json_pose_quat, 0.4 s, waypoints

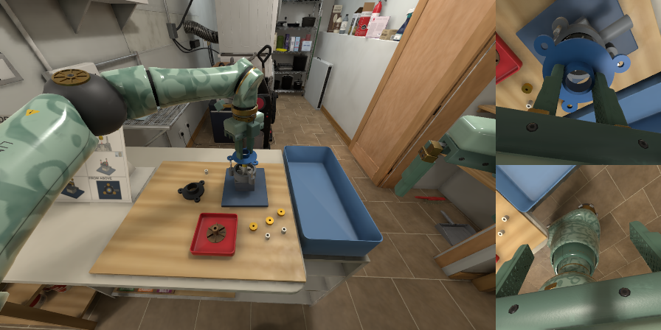R 382 -267 285, 0 0 -100, -32 -95 0, 110. L 595 93 180, 1 1 -100, 80 -60 0, 33. Camera 178 14 493, 75 12 -65, 16 -99 0
{"right": {"position": [0.382, -0.267, 0.285], "rotation": [0.002, -0.987, 0.163, 0.003], "gripper": 0.110}, "left": {"position": [0.595, 0.093, 0.180], "rotation": [0.002, -0.895, -0.447, -0.005], "gripper": 0.033}}

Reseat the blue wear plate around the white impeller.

{"left": {"position": [0.593, 0.089, 0.197], "rotation": [0.002, -0.936, -0.351, -0.005], "gripper": 0.028}}
